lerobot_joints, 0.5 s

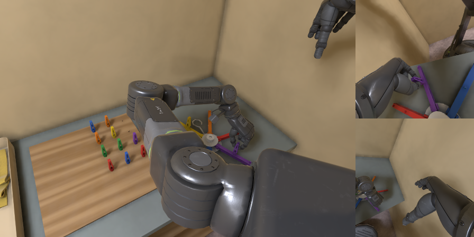R joints 126 9 -82 84 -92 97 -106, 435 45 505, -1 0 -100, 100 0 -1, 96, tips 15 -12 123, 21 106 124, 4 106 125, -13 107 122, -28 104 102. L joints 73 43 -93 86 115 -59 -75, 435 139 66, 1 -1 -100, 25 97 -1, 2, tips 16 -34 124, 16 -57 125, 7 -45 62, -10 -43 56, -22 -42 51. Torso joints 387. Base. Camera -176 200 741, 69 21 -69, 33 -94 4
{"right_j1.pos": 125.9, "right_j2.pos": 9.0, "right_j3.pos": -82.4, "right_j4.pos": 83.7, "right_j5.pos": -91.7, "right_j6.pos": 97.5, "right_j7.pos": -105.5, "right_grip.pos": 100, "right_thumb_x.pos": 14.9, "right_thumb_y.pos": -12.0, "right_thumb_z.pos": 123.1, "right_index_x.pos": 21.1, "right_index_y.pos": 105.6, "right_index_z.pos": 124.2, "right_middle_x.pos": 3.9, "right_middle_y.pos": 106.3, "right_middle_z.pos": 125.3, "right_ring_x.pos": -12.5, "right_ring_y.pos": 106.7, "right_ring_z.pos": 121.6, "right_little_x.pos": -28.2, "right_little_y.pos": 104.4, "right_little_z.pos": 102.2, "left_j1.pos": 73.0, "left_j2.pos": 42.6, "left_j3.pos": -92.7, "left_j4.pos": 85.8, "left_j5.pos": 115.2, "left_j6.pos": -59.2, "left_j7.pos": -74.8, "left_grip.pos": 2, "left_thumb_x.pos": 15.7, "left_thumb_y.pos": -34.2, "left_thumb_z.pos": 124.0, "left_index_x.pos": 15.9, "left_index_y.pos": -56.9, "left_index_z.pos": 125.4, "left_middle_x.pos": 6.7, "left_middle_y.pos": -45.3, "left_middle_z.pos": 62.5, "left_ring_x.pos": -10.0, "left_ring_y.pos": -43.2, "left_ring_z.pos": 55.7, "left_little_x.pos": -21.8, "left_little_y.pos": -41.7, "left_little_z.pos": 51.0, "t1.pos": 387.1, "forward.pos": 0.0, "left.pos": 0.0, "turn_left.pos": 0.0}

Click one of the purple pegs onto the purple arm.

{"right_j1.pos": 125.9, "right_j2.pos": 8.9, "right_j3.pos": -82.4, "right_j4.pos": 83.5, "right_j5.pos": -91.7, "right_j6.pos": 97.5, "right_j7.pos": -105.7, "right_grip.pos": 100, "right_thumb_x.pos": 14.9, "right_thumb_y.pos": -12.0, "right_thumb_z.pos": 123.1, "right_index_x.pos": 21.1, "right_index_y.pos": 105.6, "right_index_z.pos": 124.2, "right_middle_x.pos": 3.9, "right_middle_y.pos": 106.3, "right_middle_z.pos": 125.3, "right_ring_x.pos": -12.6, "right_ring_y.pos": 106.7, "right_ring_z.pos": 121.6, "right_little_x.pos": -28.2, "right_little_y.pos": 104.3, "right_little_z.pos": 102.2, "left_j1.pos": 71.6, "left_j2.pos": 42.3, "left_j3.pos": -92.9, "left_j4.pos": 84.8, "left_j5.pos": 114.8, "left_j6.pos": -58.6, "left_j7.pos": -75.8, "left_grip.pos": 0, "left_thumb_x.pos": 16.7, "left_thumb_y.pos": -47.2, "left_thumb_z.pos": 120.0, "left_index_x.pos": 18.4, "left_index_y.pos": -43.3, "left_index_z.pos": 120.3, "left_middle_x.pos": 6.7, "left_middle_y.pos": -44.8, "left_middle_z.pos": 62.7, "left_ring_x.pos": -10.3, "left_ring_y.pos": -42.7, "left_ring_z.pos": 55.8, "left_little_x.pos": -21.1, "left_little_y.pos": -40.9, "left_little_z.pos": 51.0, "t1.pos": 386.8, "forward.pos": 0.0, "left.pos": -0.1, "turn_left.pos": 0.0}
